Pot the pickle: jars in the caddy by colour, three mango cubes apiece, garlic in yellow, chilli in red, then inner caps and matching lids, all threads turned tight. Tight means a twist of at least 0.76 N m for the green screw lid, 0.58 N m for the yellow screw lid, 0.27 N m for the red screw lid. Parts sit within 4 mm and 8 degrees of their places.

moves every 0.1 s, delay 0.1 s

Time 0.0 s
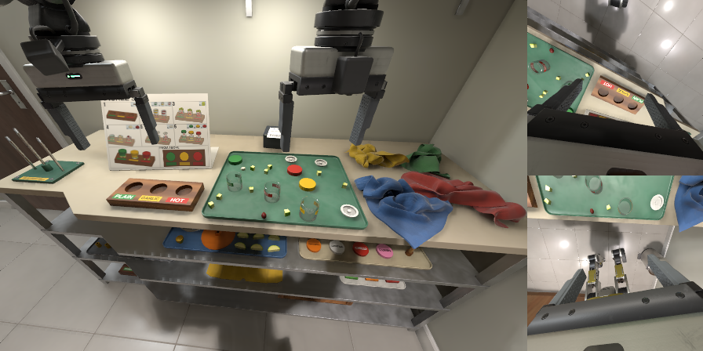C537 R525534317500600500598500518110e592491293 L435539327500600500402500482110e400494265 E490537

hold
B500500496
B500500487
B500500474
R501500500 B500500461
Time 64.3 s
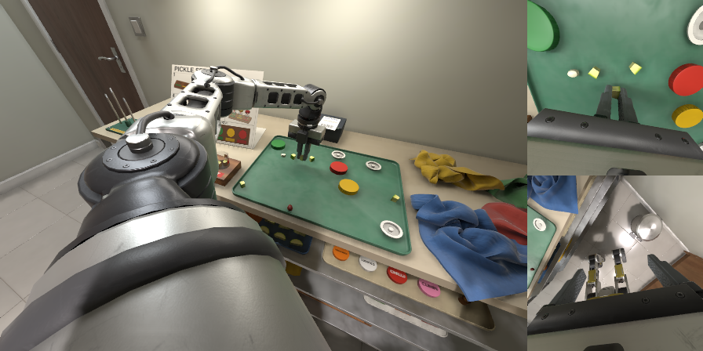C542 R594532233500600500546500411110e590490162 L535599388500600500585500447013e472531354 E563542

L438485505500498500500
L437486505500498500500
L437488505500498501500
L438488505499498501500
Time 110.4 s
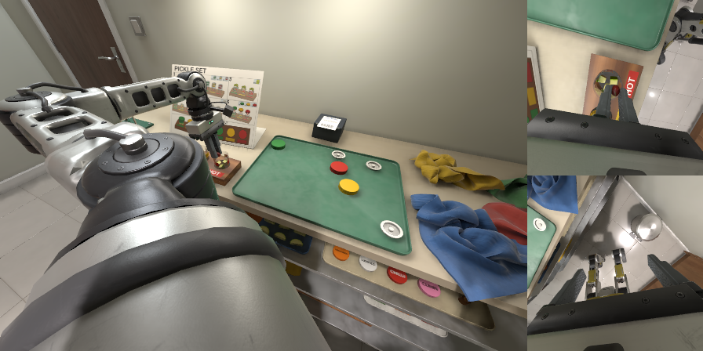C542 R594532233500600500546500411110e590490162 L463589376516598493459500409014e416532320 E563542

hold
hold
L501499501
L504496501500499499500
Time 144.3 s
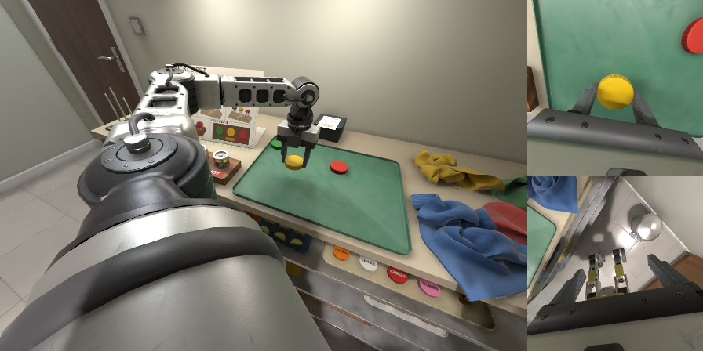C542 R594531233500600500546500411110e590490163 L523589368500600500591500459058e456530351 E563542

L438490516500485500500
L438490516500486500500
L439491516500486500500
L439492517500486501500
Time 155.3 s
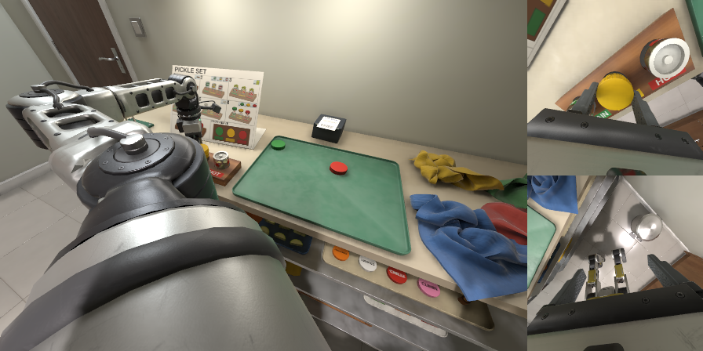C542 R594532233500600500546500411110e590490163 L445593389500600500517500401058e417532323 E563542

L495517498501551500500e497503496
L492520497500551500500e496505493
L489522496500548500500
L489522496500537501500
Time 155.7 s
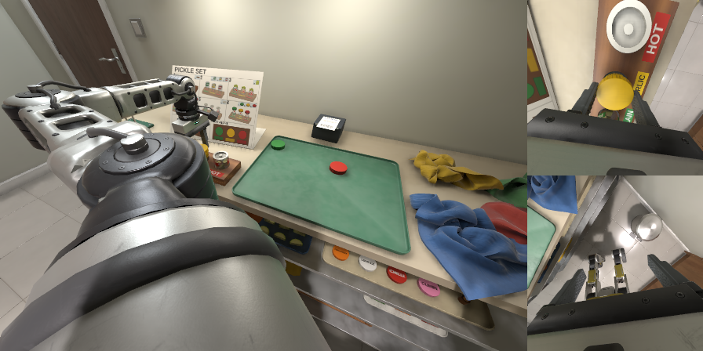C541 R594532233500600500546500411110e590490163 L444593389502600502446502416058e416532322 E563542

L490522496499527502500
L489522496498522503500
L489522497498520503500e499504498
L489521496498517503500
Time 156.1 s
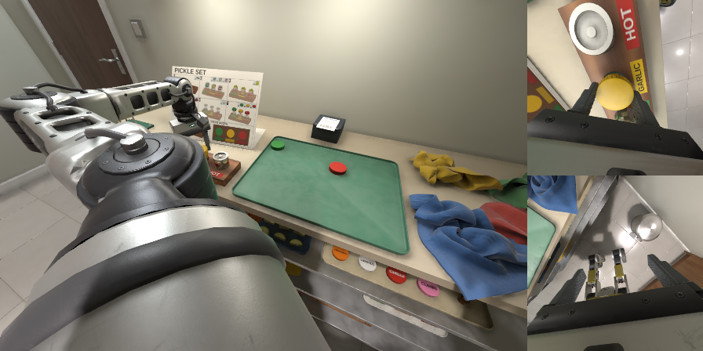C541 R594533233500600500546500411110e590490163 L444593389504600503417505445059e416532321 E563542

L490521496498513503500
L490521496498510503500
L490521496498510503500
L489521496498510503500
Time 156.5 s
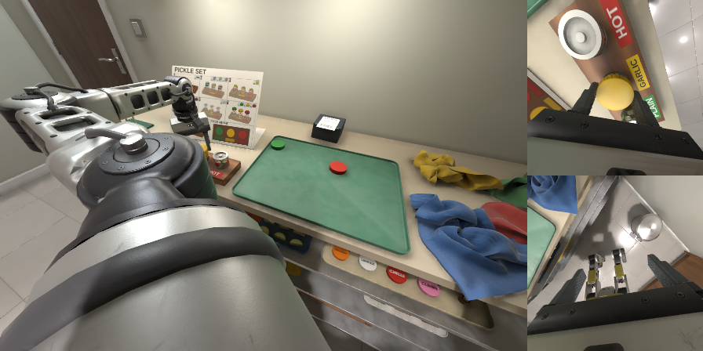C541 R594532233500600500546500411110e590490163 L444593389504600503409504458059e416532322 E563542

L489521496498510503500
hold
hold
hold
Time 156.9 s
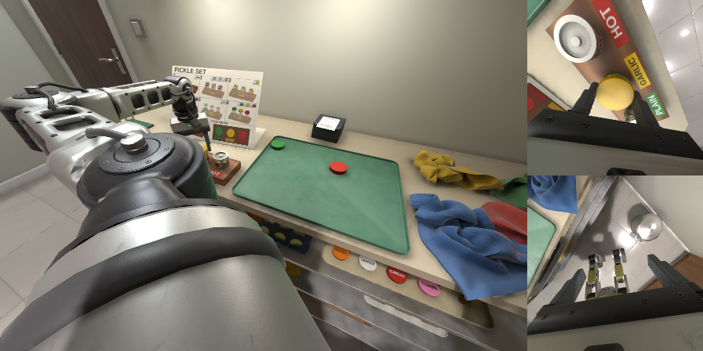C541 R594532233500600500546500411110e590490163 L444593389504600502406504466059e416532322 E563542

L494516498498501503500
L498510500498499504500
L499505500
L498500500498499503513
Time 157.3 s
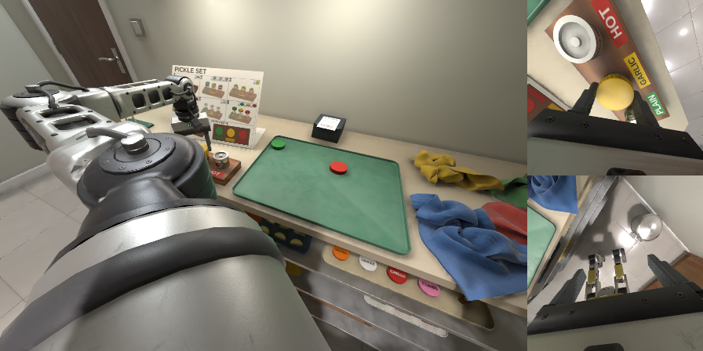C542 R594532233500600500546500411110e590490163 L445593389503600502406503467059e417531322 E563542

L498499500
hold
hold
L500499499
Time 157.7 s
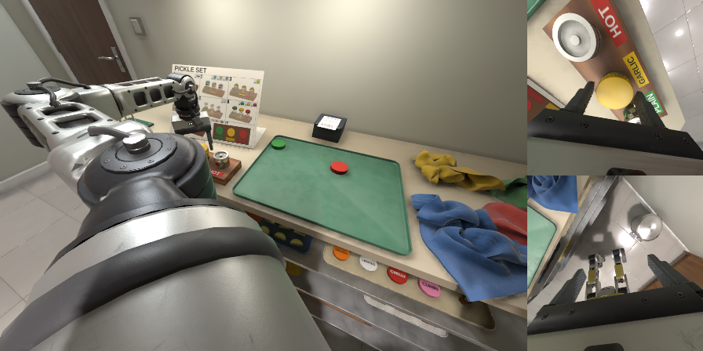C542 R594531233500600500546500411110e590490163 L444592389500600500406501466072e417531322 E563542

L500493500
L501485500e500500500
L508478503502498501500e501500502
L517474507504496501506
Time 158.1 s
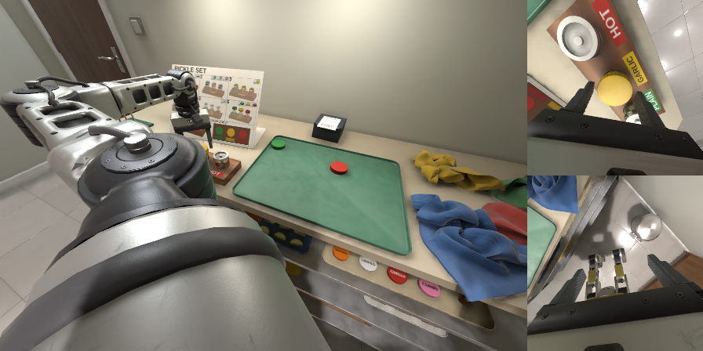C542 R594532233500600500546500411110e590490163 L445589389500600500406500466072e417530322 E563542

L533480513505495502500
L548489517506494503500
L555498520507492504500e526500531
L556503521508491504500e530502531
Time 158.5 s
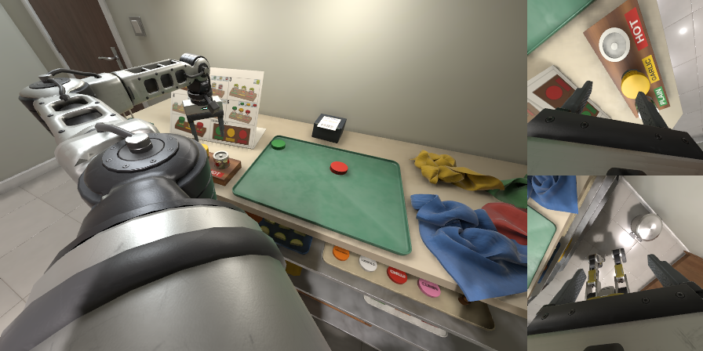C542 R594532233500600500546500411110e590490163 L458581394497600507409500459078e422529328 E563542

L556507521509492504500e535501531
L555510521509492504500
L555512521508491505500
L554514520508491505500
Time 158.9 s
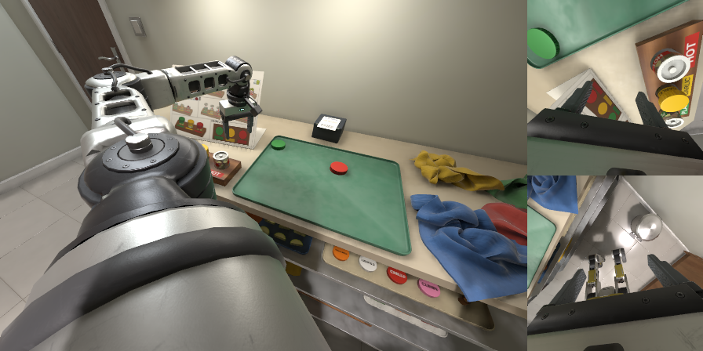C542 R594532233500600500546500411110e590490162 L481583403489598518415500448078e437529341 E563542

L554516520508492505500
L552517520508492505500
L549518519507493505500
L544518518506494504500
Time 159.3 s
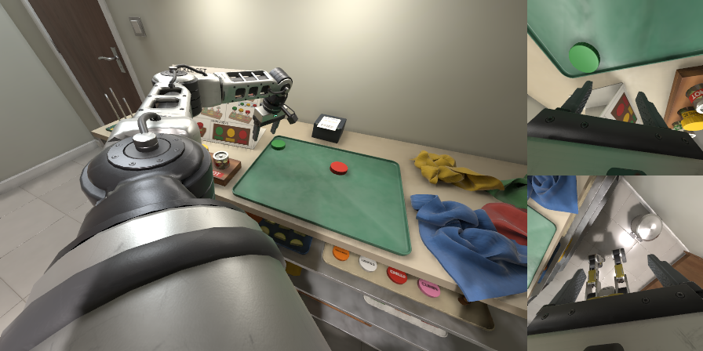C542 R594532233500600500546500411110e590490162 L505590411478594527422500437078e460532352 E563542

L531515514504496503500
L517512509503498502500
L506507505502499501500
hold
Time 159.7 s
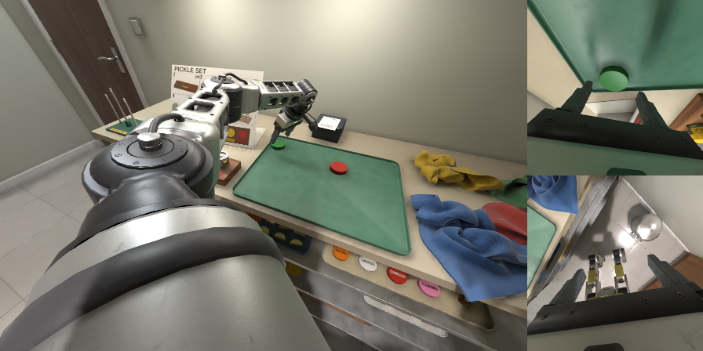C542 R594532233500600500546500411110e590490162 L518596417471591531427500432078e480536354 E563542

L500500500500500500500
hold
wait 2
L498504502500500500490
L496509504
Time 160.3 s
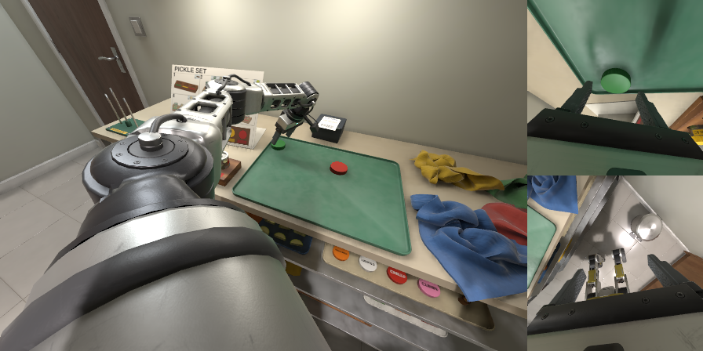C542 R594532233500600500546500411110e590490162 L519597418471591531427500432078e481536354 E563542

L495514504
L496515504
L497514503
L498511502
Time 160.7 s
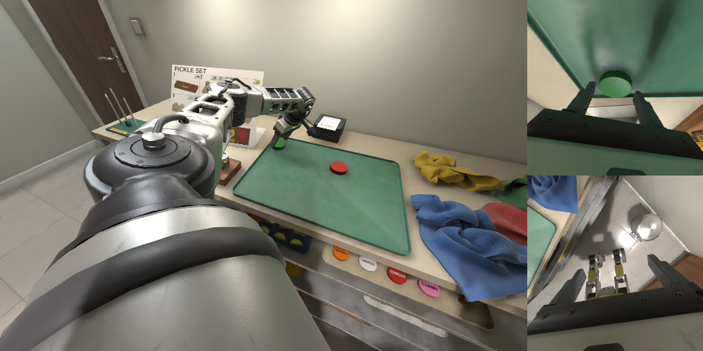C542 R594532233500600500546500411110e590490162 L517602419471590531427500432068e482538354 E563542

L499506502
L500502501
hold
L499500500500500500479
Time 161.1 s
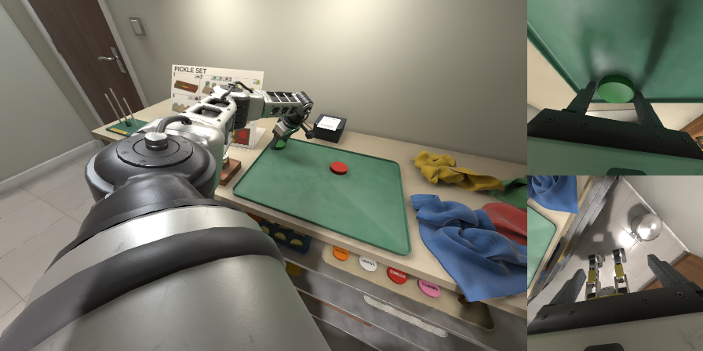C542 R594532233500600500546500411110e590490162 L517605420471591531427500432068e483539354 E563542

hold
hold
hold
hold
hold
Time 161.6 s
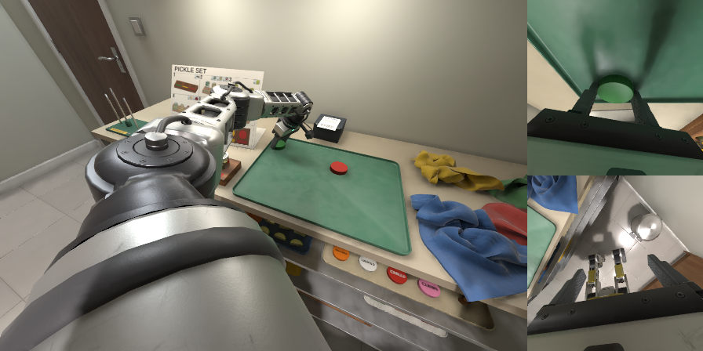C542 R594532233500600500546500411110e590490162 L517605420471591531427500432058e482539354 E563542

L500493500
L498484498500499500500
L489473493500498500500
L476467486500496500500
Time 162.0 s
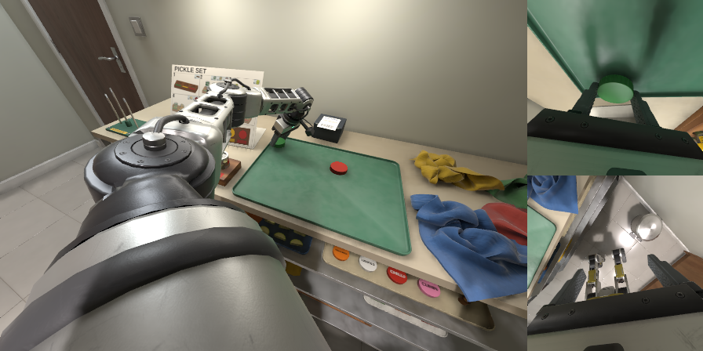C542 R594532233500600500546500411110e590490162 L516600419471591531427500431058e481538354 E563542

L462468481500494500500
L453473477499493500500
L447479477499492500500
L444483478499492500500
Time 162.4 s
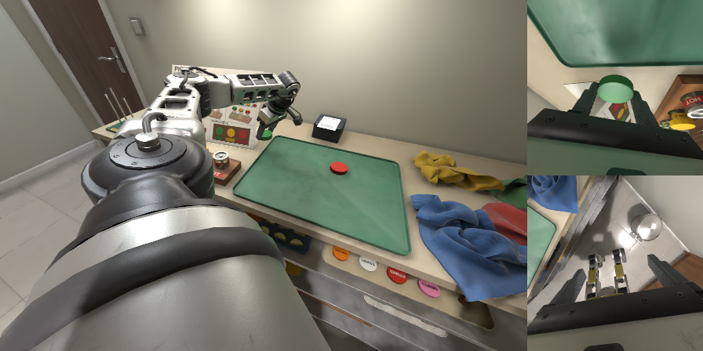C542 R594532233500600500546500411110e590490162 L499588411469591529433500425058e462532352 E563542

L442486480499491500500
L440488482499491501500e454496478
Re500500500 L440490484500492500500e457499474
L439492486500492500500e461500473
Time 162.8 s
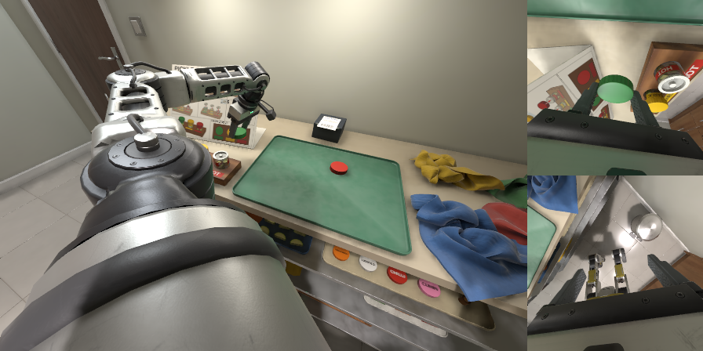C542 R594532233500600500546500411110e590490162 L474581403465591524443500418058e441529344 E563542

L439494489499491500500e466498472
L439496492499492501500e470499473
L439498494500492501500e474499473
L439501497500493500500e478498475
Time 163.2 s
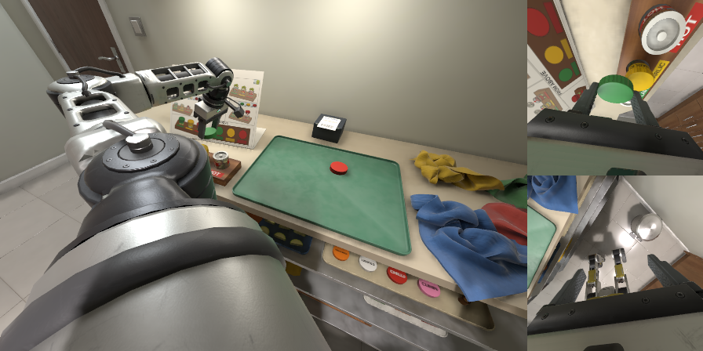C542 R594532233500600500546500411110e590490162 L448580398463591520453500412058e426529332 E563542

L443505500500493500500e484500481
L450509502500494500500e489502486
L468512502
L485513501501498501500
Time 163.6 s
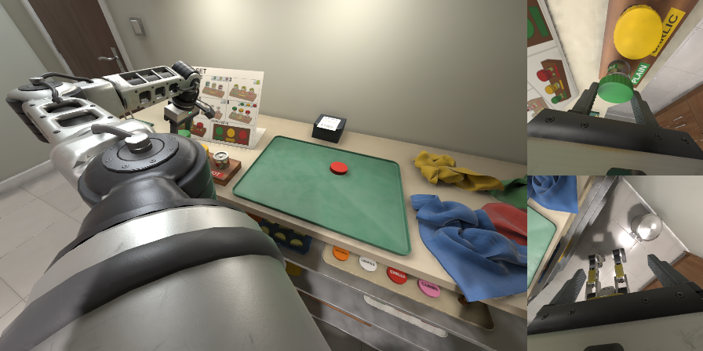C542 R594532233500600500546500411110e590490162 L425583398461591516462500408058e419529324 E563542

L496508501
L499503500
hold
hold
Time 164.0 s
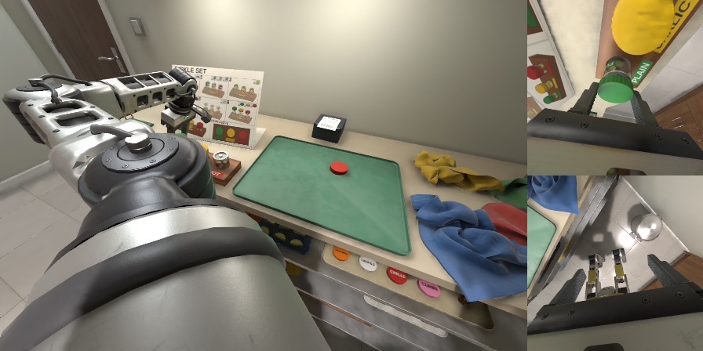C542 R594532233500600500546500411110e590490162 L423585398461590516463500407058e418530323 E563542

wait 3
L499500501497500494500
L497501502495500489500
L497504501496500488500
L498505501497500491500
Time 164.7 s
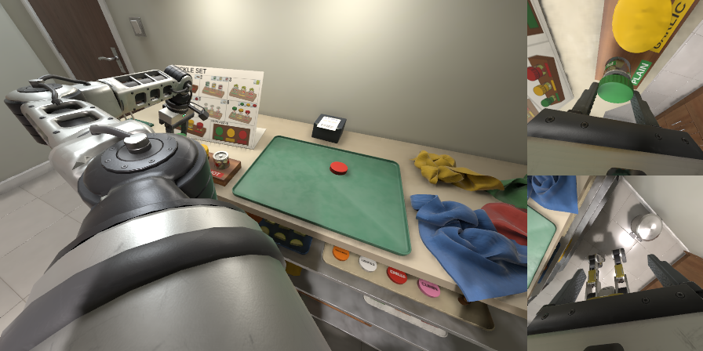C542 R594532233500600500546500411110e590490162 L423586398468594512463500407058e418530323 E563542

L499505500498500495500
L501505500
L502503499
L503501498
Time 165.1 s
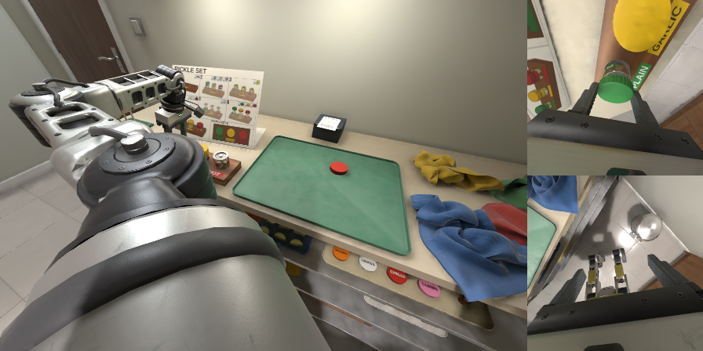C542 R594532233500600500546500411110e590490162 L422588399476597510463500407058e418531323 E563542

L503501498
L503501499500500501500
L502501500501500504500
L501501500503500507500
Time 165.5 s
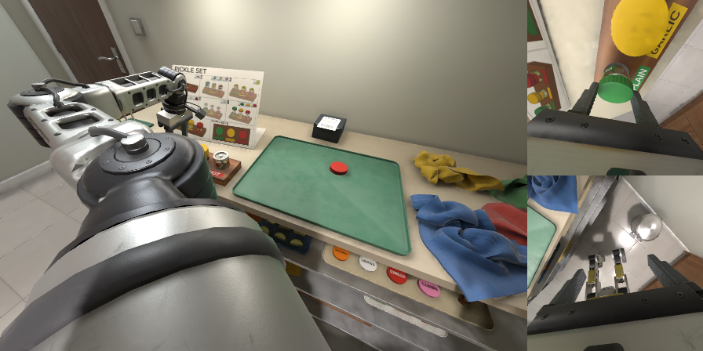C542 R594532233500600500546500411110e590490162 L423588398476596510463500407058e418531323 E563542

L501502500504500509500
L500502500504500509500e499499500
L499503500502500506500
L498504500501500503500
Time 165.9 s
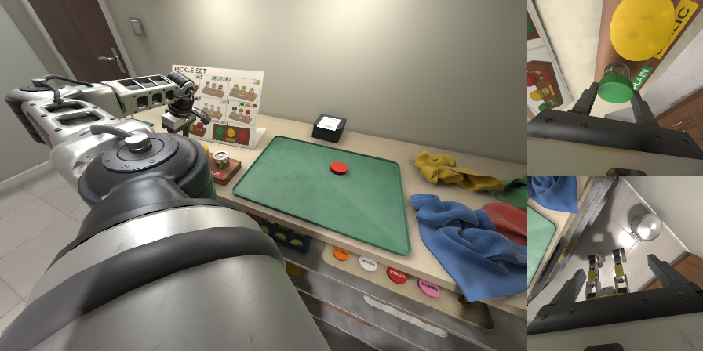C542 R594532233500600500546500411110e590490162 L424589398464592515463500407058e418530323 E563542

L499504501
L499504500500500501500
hold
L499502500
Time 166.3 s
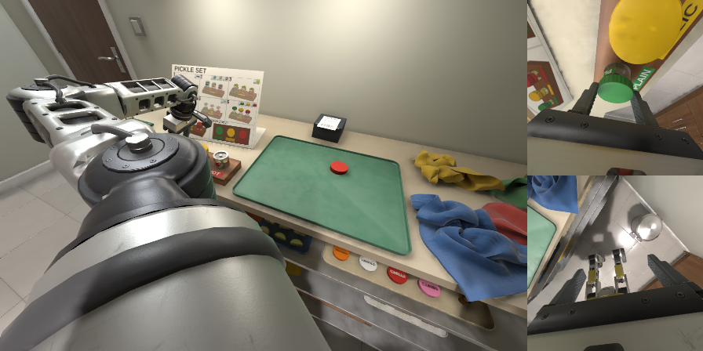C542 R594532233500600500546500411110e590490163 L423590398461591516463500407058e418530323 E563542

hold
hold
hold
L499501500
L500500500500500500511
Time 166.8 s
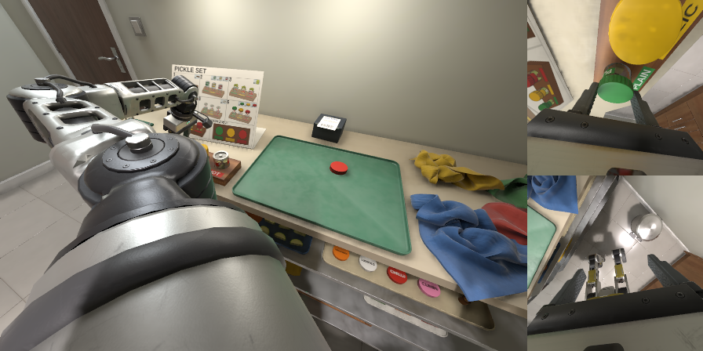C542 R594532233500600500546500411110e590490163 L423590398461591516463500407058e418530324 E563542

hold
L500499500500497499500
L499499499499485494500
L500499499497471489500e511507514
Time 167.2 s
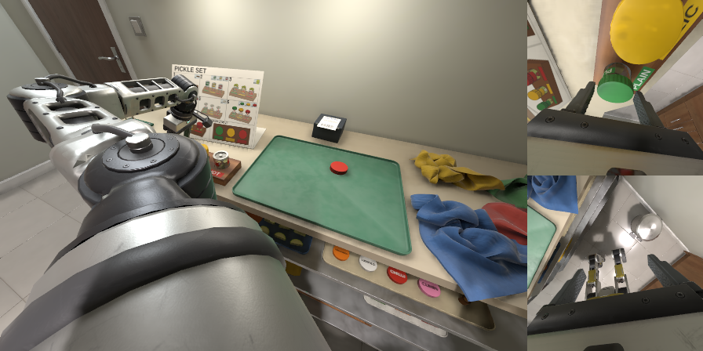C542 R594532233500600500546500411110e590490163 L423590398462591514467500406069e418530324 E563542

L501500499498464486500
L502500500500463485500
L501501499502464485500
L502502500504464486500e501510501
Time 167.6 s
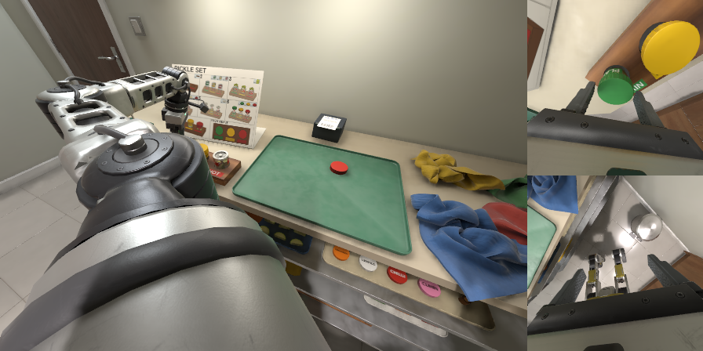C542 R594531233500600500546500411110e590490162 L423590398479598496518500402069e422532329 E563542

L501504500506463487500
L501505501507466488471
L500503500504479493500
L501501500502492497500
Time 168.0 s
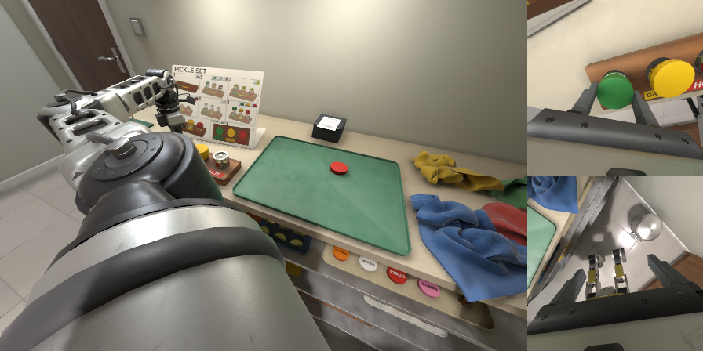C542 R594532233500600500546500411110e590490163 L424592398499600499564500423059e421536327 E563542

hold
hold
L501505501
L501509501500504500500
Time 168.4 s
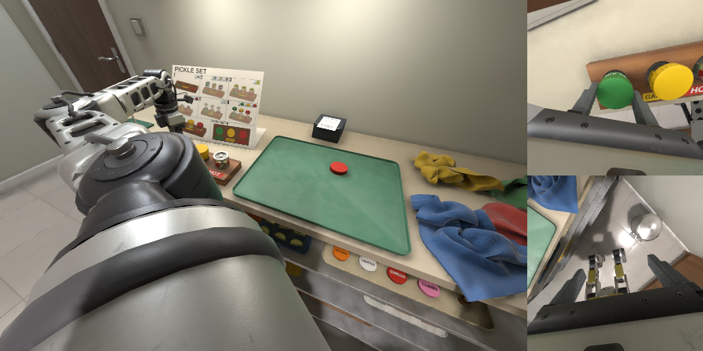C542 R594532233500600500546500411110e590490163 L424592398500600500566500425058e421537326 E563542

L501509500500521499500e500504500
L500508500500540499500e499504499
L500509500500548499500e499503500
L500510500500550500500e499501499
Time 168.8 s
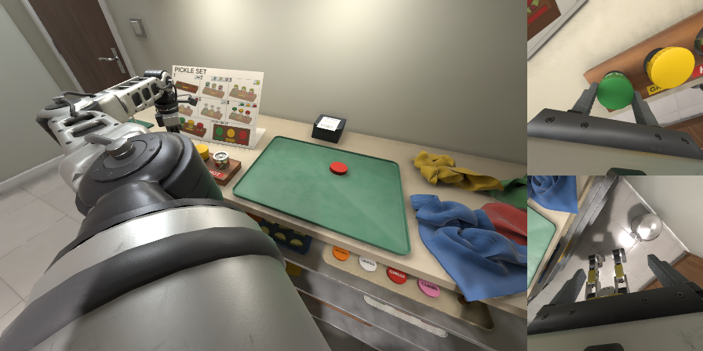C542 R594532233500600500546500411110e590490163 L424592398500600500535500406058e421537327 E563542

L500510500500551500500e499501499
L500510500499551499500e500501500
L500510500499550499500e500501500
L500510499499550500500e499501498
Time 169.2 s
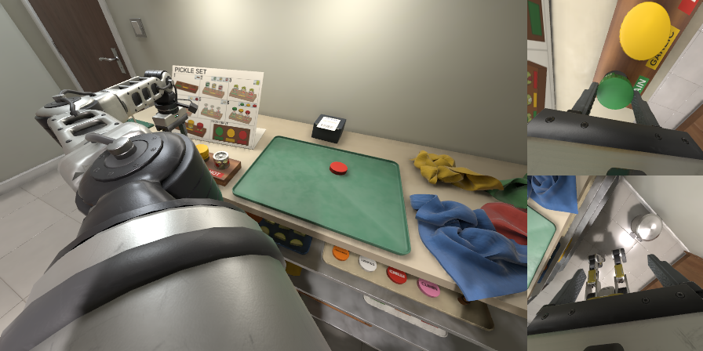C542 R594532233500600500546500411110e590490163 L424592399500600500465500406058e421536327 E563542

L500510499499551500500e499501498
L500510499499551499500e500502501
L500510499499551500500e500502501
L500510499499551500500
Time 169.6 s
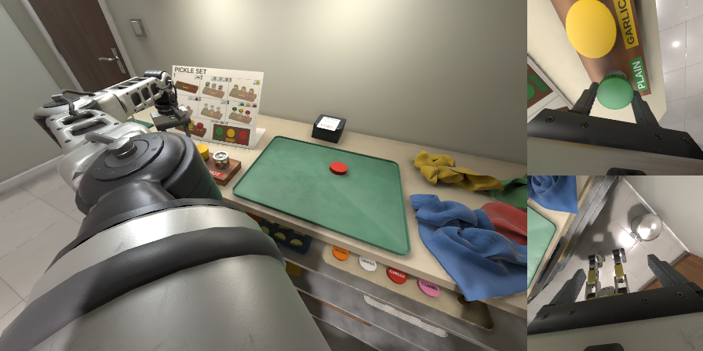C542 R594532233500600500546500411110e590490163 L424592399500600501412500453058e420536327 E563542

L500511499499542500500
L500511499499523500500
hold
hold
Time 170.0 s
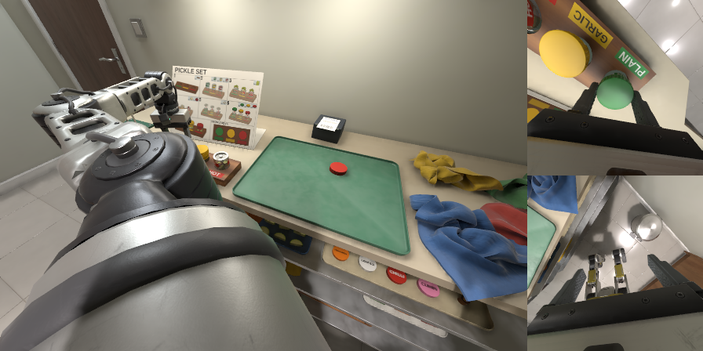C542 R594533233500600500546500411110e590490163 L424593399500600501400500497058e420536327 E563542

hold
L500511499498502500500
L500511498497501500511
Le501498502
